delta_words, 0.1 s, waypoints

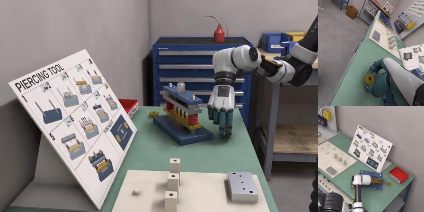R 198 382 903, 1 100 0, -27 0 -96, 26, tips 15 26 124, 24 68 125, 6 66 125, -10 42 56, -22 42 51. Base. Camera 1263, -1 31 95, 100 2 0

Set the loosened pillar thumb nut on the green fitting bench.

R left 1 down 3 tipaway 0 close 15t502521493i498488497m500489495r500500500l501499501 B500500500
